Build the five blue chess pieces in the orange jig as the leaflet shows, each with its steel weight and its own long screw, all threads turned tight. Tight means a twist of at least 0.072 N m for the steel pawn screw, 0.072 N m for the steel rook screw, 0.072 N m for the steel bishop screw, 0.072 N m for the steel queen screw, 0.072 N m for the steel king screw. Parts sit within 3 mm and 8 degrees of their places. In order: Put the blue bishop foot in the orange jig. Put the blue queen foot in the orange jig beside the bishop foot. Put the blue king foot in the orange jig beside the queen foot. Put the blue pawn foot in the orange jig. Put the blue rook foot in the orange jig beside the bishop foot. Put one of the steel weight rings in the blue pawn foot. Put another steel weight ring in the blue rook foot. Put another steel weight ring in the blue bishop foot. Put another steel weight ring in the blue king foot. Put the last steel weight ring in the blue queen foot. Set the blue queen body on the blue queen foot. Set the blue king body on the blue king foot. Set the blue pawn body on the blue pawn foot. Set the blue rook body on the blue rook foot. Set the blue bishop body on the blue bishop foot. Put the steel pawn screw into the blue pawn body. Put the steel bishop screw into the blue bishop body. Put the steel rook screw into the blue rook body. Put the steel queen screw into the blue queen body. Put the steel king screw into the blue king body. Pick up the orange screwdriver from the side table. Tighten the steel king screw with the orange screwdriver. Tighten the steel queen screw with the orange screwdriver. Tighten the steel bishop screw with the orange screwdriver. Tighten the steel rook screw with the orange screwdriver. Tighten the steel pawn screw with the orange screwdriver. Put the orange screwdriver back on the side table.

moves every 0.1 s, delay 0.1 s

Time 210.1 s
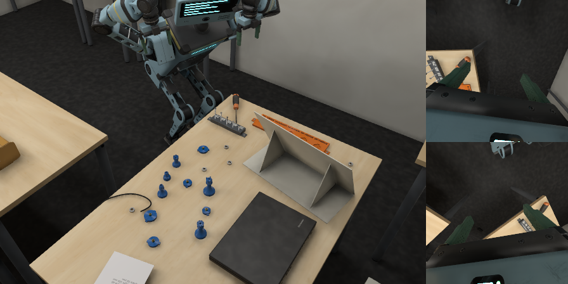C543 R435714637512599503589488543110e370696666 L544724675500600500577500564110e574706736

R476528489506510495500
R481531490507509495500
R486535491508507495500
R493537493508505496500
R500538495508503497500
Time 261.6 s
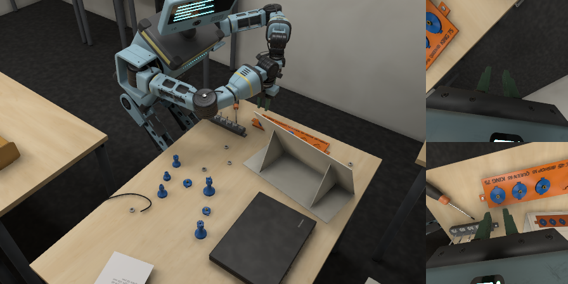C543 R555760582500600500580500439026e493723545 L574758638500600500498500600025e576708714

R456516474500521500500e464498457
R456517473501521500500
R456515472501522501500
R456512470500522501500
R457508467500522501500
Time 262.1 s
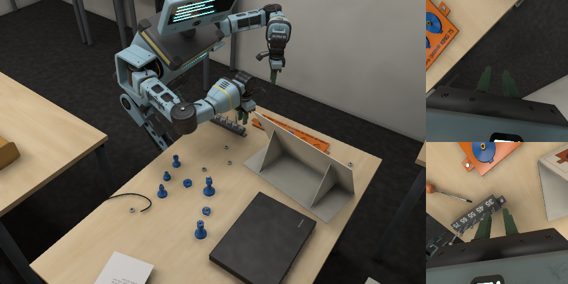C543 R531768567501600500549500413026e474723522 L574758638500600500498500600025e576708715

R458504465500522501500
R459500464500521500500
R460498463500521500500e447496479
R461496462500521501500
R462494462500521501500
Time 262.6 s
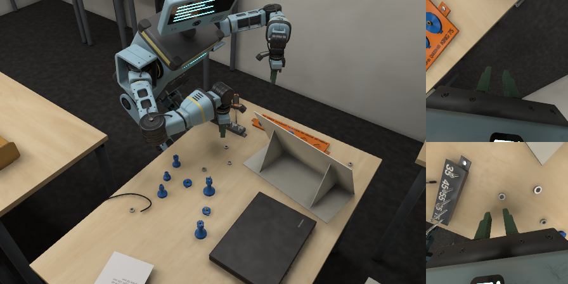C543 R508768548501600500510500400026e447724508 L574758638500600500498500600025e576708715

R463494461500521501500
R466493459500522501500
R470493456500522500500
R477493452500523500500
R484493449500523501500e474492502
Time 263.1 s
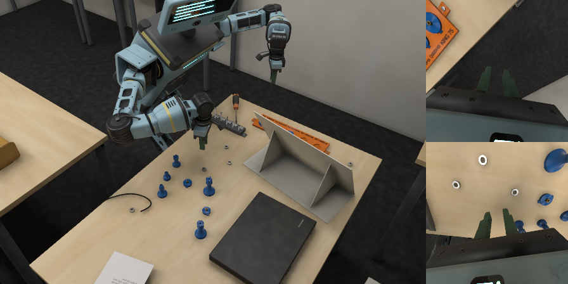C543 R489765525501600500468500405026e419722504 L574758638500600500498500600025e576708715

R493493448500523501500
R501493447499522500500
R506494447499521500500
R509494447499521501500
R511494447499521501500
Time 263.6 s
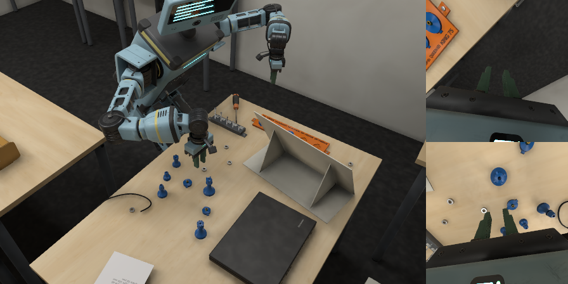C543 R488761496500600501431501427026e412719505 L574758638500600500498500600025e576708715

R512494447499521500500
R512494448499521500500
R511497449499520500500
R510509454499518500500
R509522462499515500500
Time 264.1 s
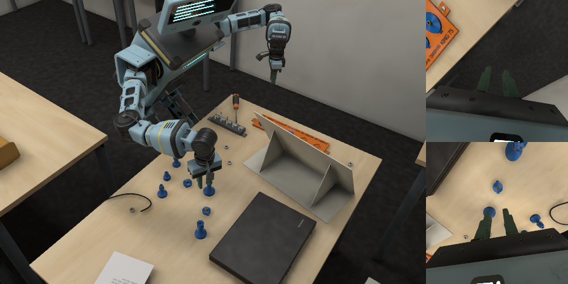C543 R493758467500600501408500460026e427718504 L574758638500600500498500600025e576708715

R507532476499509500500
R504536489499504500500
R502529497
R501518500
R501508501
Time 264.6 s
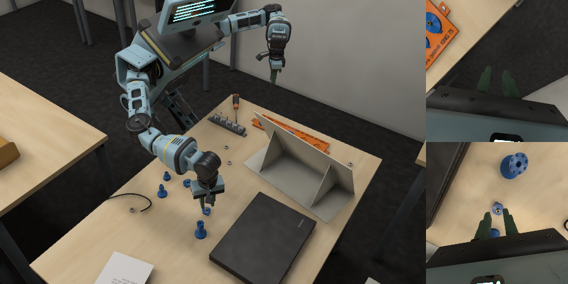C543 R495774458500600501404500472026e436723505 L574758638500600500498500600025e576708715

hold
hold
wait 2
R499505501
R498510503
R498514505
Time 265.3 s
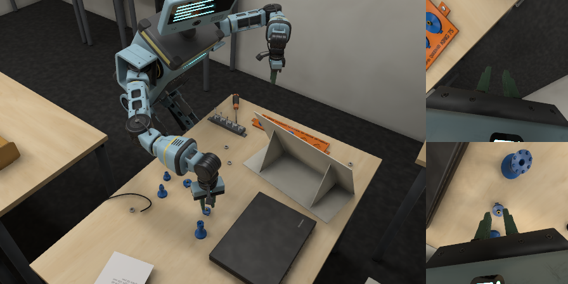C543 R495776458500600500404500471026e435724505 L574758638500600500498500600025e576708715

R498516505e492503500
R499513503
R500508501
hold
R500501500
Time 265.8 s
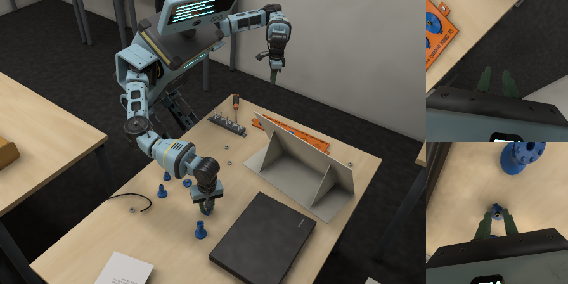C543 R494782460500600500404500471026e433726505 L574758638500600500498500600025e576708715

hold
hold
R500501500500500500474
hold
hold
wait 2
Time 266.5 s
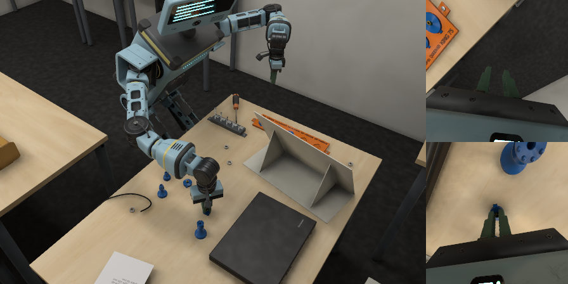C543 R494782460500600500404500471009e433726505 L574758638500600500498500600025e576708715

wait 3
R500492500
R500482499
R500467499
R500457500
R500451500
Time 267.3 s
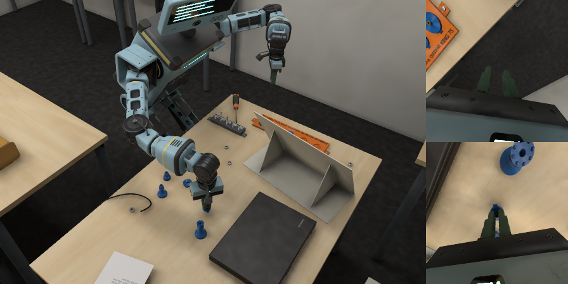C543 R494775460500600500404500471009e433723505 L574758638500600500498500600025e576708714

R500448499
R500446499
R500447500
R500451500499500501500
R501458500
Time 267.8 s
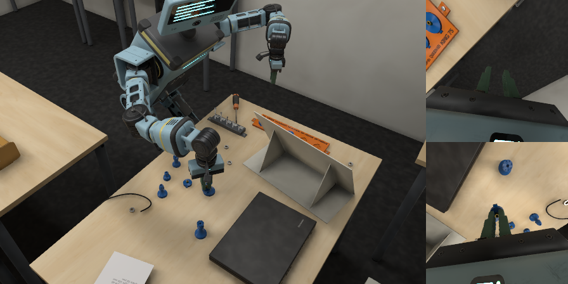C543 R494746460501600500404501471009e436711505 L574758638500600500498500600025e576708714

R501470500
R500482500
R500492500
hold
hold
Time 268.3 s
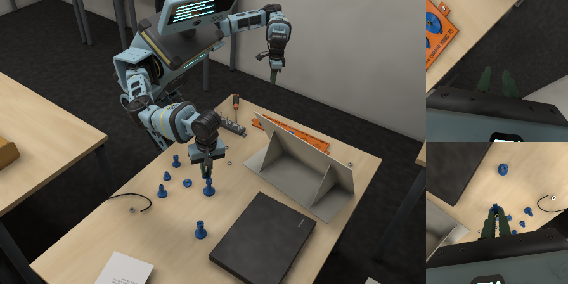C543 R494732460500600500404500471009e440704507 L574758638500600500498500600025e576708714

B500500499
B500499494
B499498484
B498496473
B498495462
B498494452
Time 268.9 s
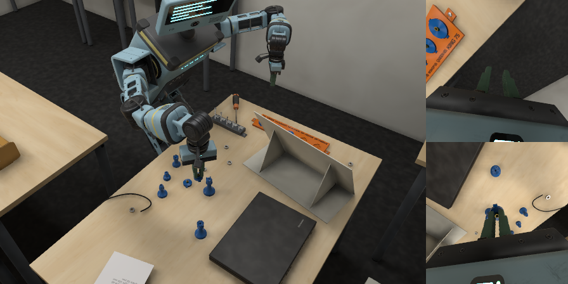C543 R484732457500600500403500476009e433704507 L573758631500600500502500600025e577708708

B497492443
B497491436
B496491431
B496491427
B496490424
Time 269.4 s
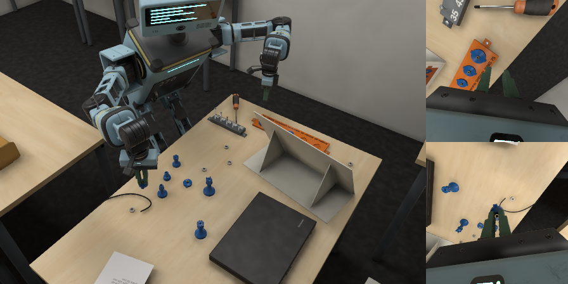C543 R436732450500600500400500498009e397704510 L561758600500600500525500597025e583708674

B496490424
B496490425
B496491428
B496491433
B496492439
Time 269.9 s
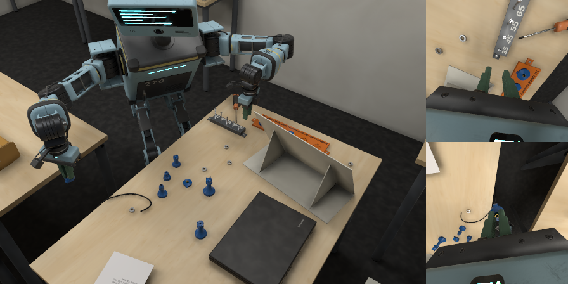C543 R373732458500600500404500527009e353704527 L536758566500600500551500586025e578708630

B497493446
B498494455
B499496465
B499497477
B499498488
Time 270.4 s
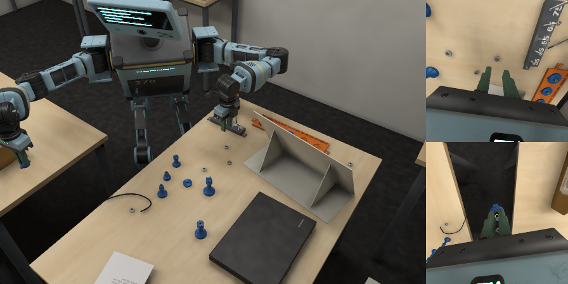C543 R334732473500600500411500545009e327704544 L514758547500600500567500574025e568708602

hold
hold
hold
hold
hold
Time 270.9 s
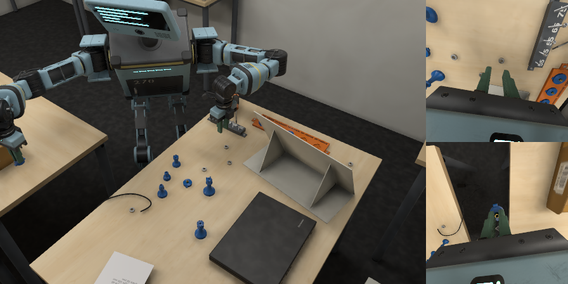C543 R330732475500600500411500547009e325704546 L512758546500600500568500573025e567708599

L496501494500494500500
L491503487500486500500
L485506481500479500500
L482507476500473500500
L481507474500471500500
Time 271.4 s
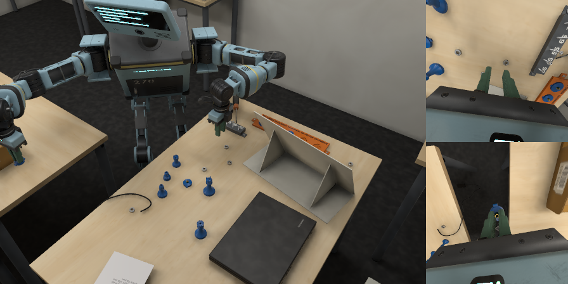C543 R330732475500600500412500547009e325704546 L508759541500600500553500585025e564708594

L481507473500471500500e480497474
L481507473500470500500
L480506474499470500500
L480507474499471500500
L481507474500471500500
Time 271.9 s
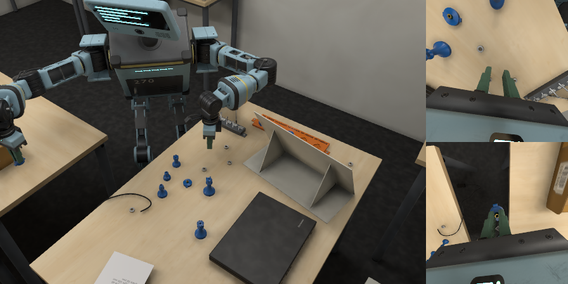C543 R330732475500600500412500547009e325704546 L498763526500600500499500600025e553708579

L481507474500471500500
L481507473499471500500
L481507473499471500500
L481507474500470500500e473501482
L480506474500470500500e471500483
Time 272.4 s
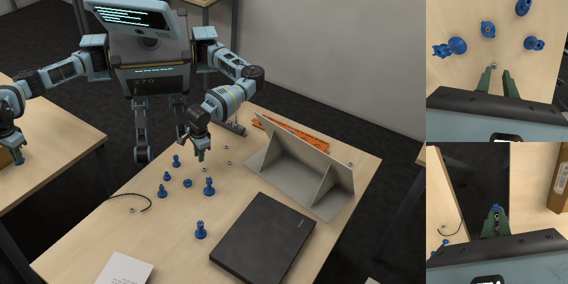C543 R330732475500600500412500547009e325704546 L487767511500600500446500584025e539710568

L480506474499471500500
L481509475499473500500
L484513478500476500500
L490513486500485500500
L496513495500494500500
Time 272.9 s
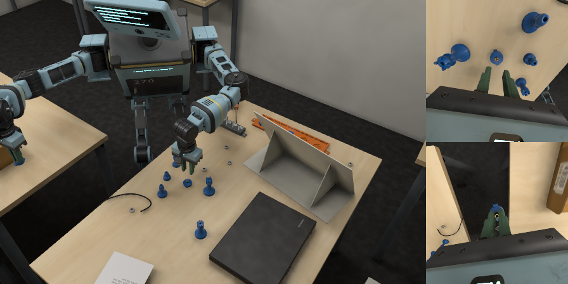C543 R330732475500600500412500547009e325704546 L477772497500600500410499545025e522713559

L500507499
L501502499499500500500
hold
L500500500
hold
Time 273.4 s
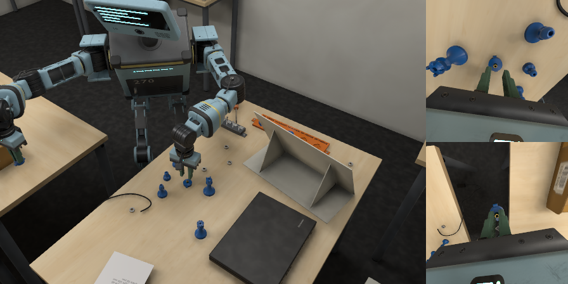C543 R330732475500600500412500547009e325704546 L476775496500600500408500540025e520714558

hold
L501505500
L501510499
L502515498
L502517498
L501514499
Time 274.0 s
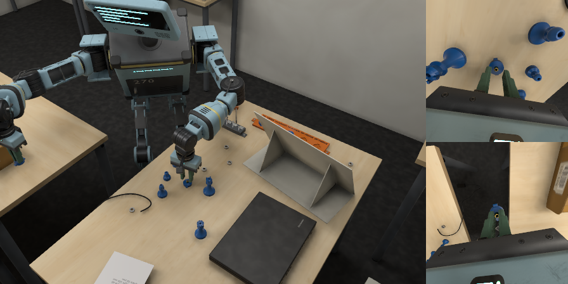C543 R330732475500600500412500547009e325704546 L477780495500600500408500540025e520717558

L500509500
hold
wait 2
L500500500500500500474
hold
hold
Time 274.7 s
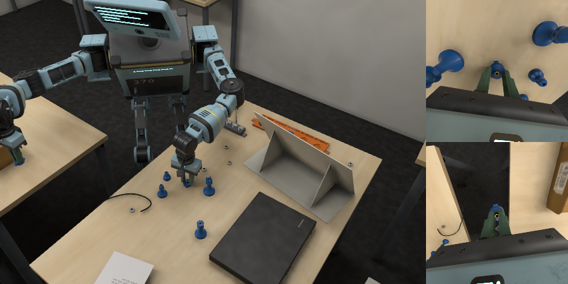C543 R330732475500600500412500547009e325704546 L477783495500600500408500540025e520719558

hold
hold
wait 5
L500493500
L500483500
L500471500
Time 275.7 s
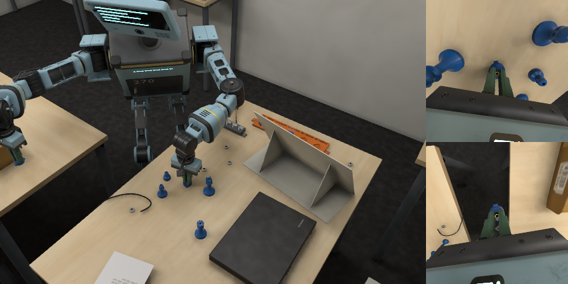C543 R330732475500600500412500547009e325704546 L477782495500600500408500540008e520718558

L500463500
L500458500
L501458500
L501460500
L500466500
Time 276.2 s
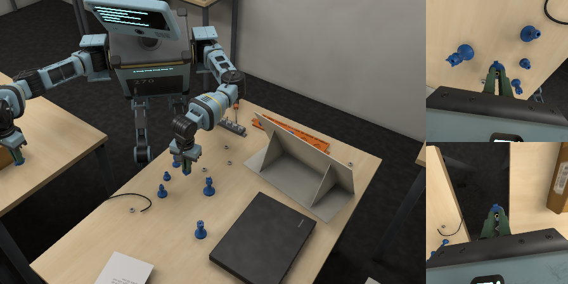C543 R330732475500600500412500547009e325704546 L477762495500600500408500540008e521708558

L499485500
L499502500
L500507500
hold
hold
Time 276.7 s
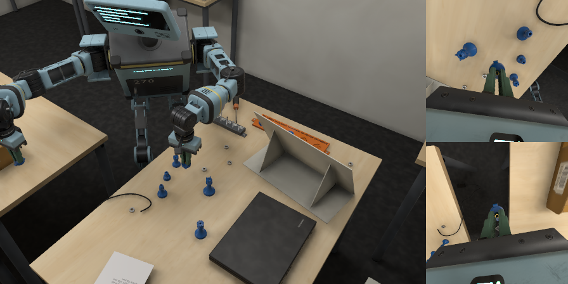C543 R330732475500600500412500547009e325704546 L477755495500600500408500540008e520705559

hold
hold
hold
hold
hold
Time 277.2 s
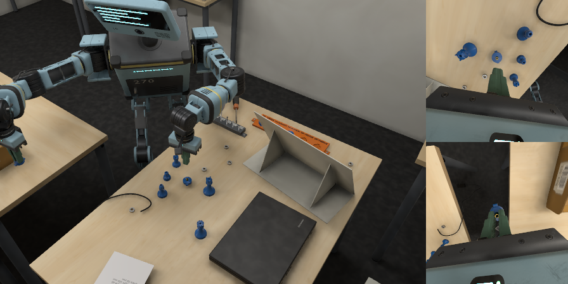C543 R330732475500600500412500547009e325704546 L477755495500600500408500540000e520705559

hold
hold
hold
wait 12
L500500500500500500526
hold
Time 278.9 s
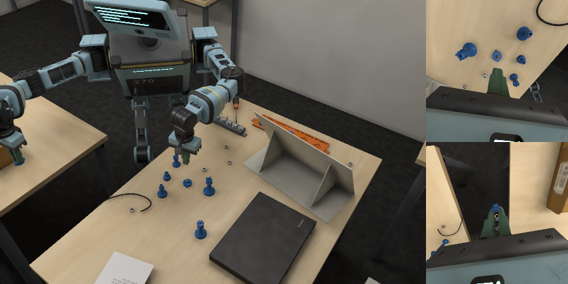C543 R330732475500600500412500547009e325704546 L477755495500600500408500540000e520705559

hold
hold
hold
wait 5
L500507500500495500500
L500515500500489500500
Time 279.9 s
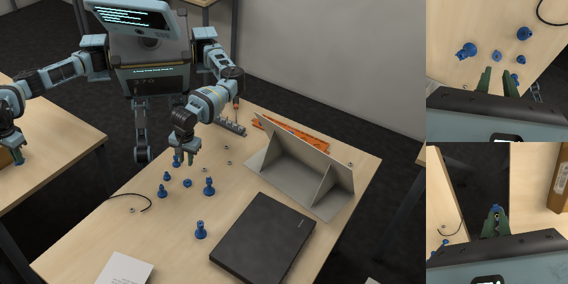C543 R330732475500600500412500547009e325704546 L477755495500600500408500539026e520705559

L500525500500482500500
L500531500500478500500
L500533500500479500500
L500531501500484500500
L500523501500491500500
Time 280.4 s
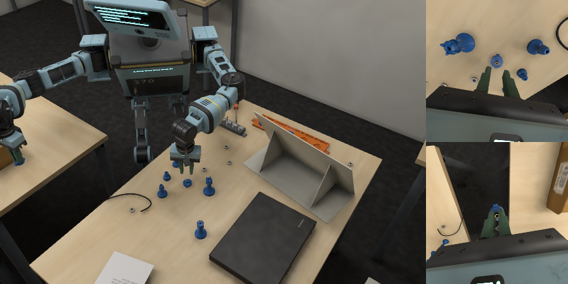C543 R330732475500600500412500547009e325704546 L477770495500600500400500505026e520712558

L500514500
L500506500500499500500
hold
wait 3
L500504499
L500509499
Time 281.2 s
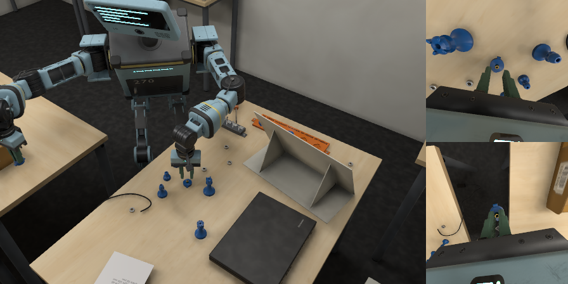C543 R330732475500600500412500547009e325704546 L477776495500600500400500499026e521715558

L500514500
L500516500
L500513500
L500508500
hold
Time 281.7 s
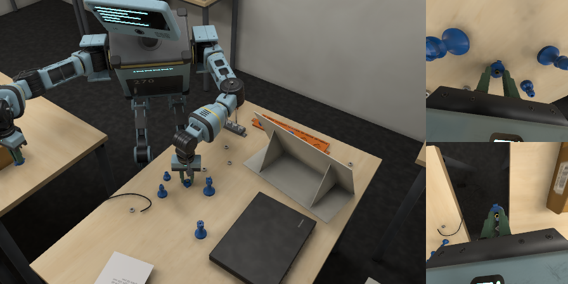C543 R330732475500600500412500547009e325704546 L477783495500600500400500499026e520719558

L500501500
hold
hold
L500500500500500500474
hold
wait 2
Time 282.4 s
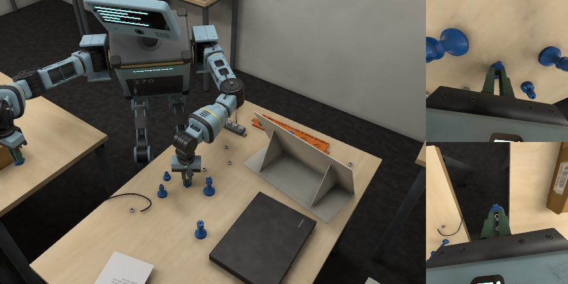C543 R330732475500600500412500547009e325704546 L477783495500600500400500499009e520719558

hold
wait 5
L500493500
L500483500
L500471500
L500463500
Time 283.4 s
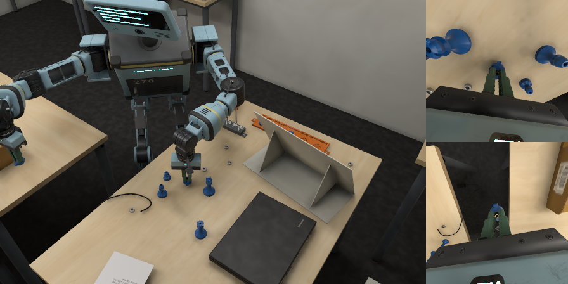C543 R330732475500600500412500547009e325704546 L477778495500600500400500499009e520717558

L500458500
L500458500
L500461500
L500467500
L500484500
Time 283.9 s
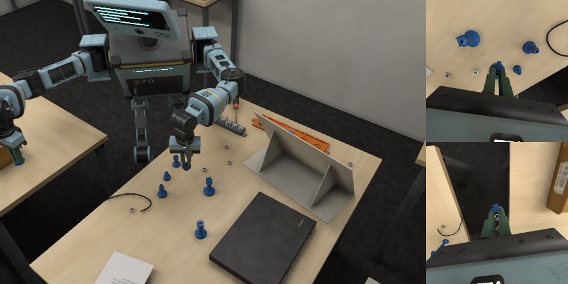C543 R330732475500600500412500547009e325704546 L477756495500600500400500499009e520707558

L500502500
L500508500
hold
hold
hold
B499501500
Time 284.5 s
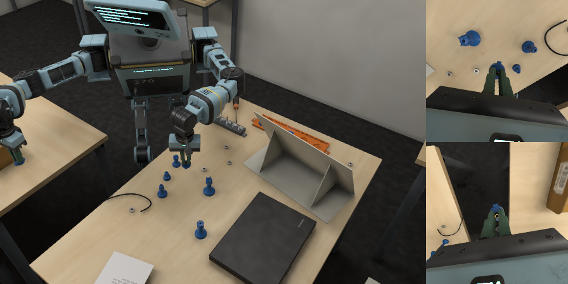C543 R330732475500600500412500547009e325704546 L477756495500600500400500499009e520706558

B497503499
B495506499
B492509499
B489512498
B486515497
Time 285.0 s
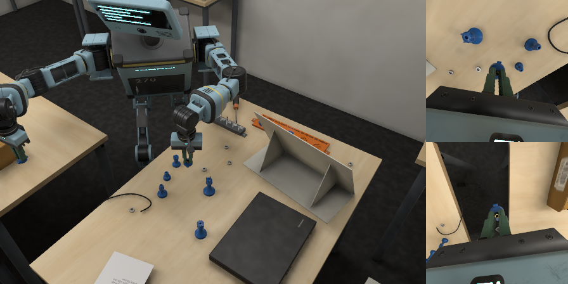C543 R332732478500600500412500547009e327704549 L479756498500600500400500500009e522706561

B483519496
B481522496
B479524496
B477526496
B475528495
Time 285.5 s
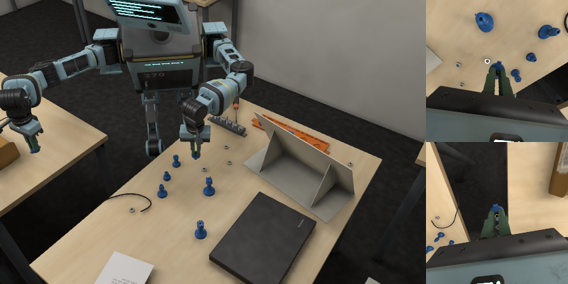C543 R339732492500600500412500548009e334704562 L487756509500600500400500501009e529706571

B473530494
B471532494
B469534494
B468535494
B467536493
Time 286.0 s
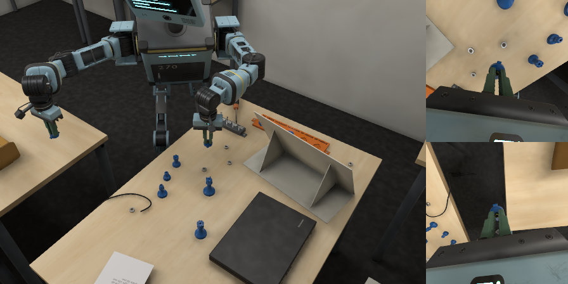C543 R351732512500600500414500550009e347704582 L499756526500600500400500503009e542706586

B467537493
B466539493
B466539493
B466539493
B465538493
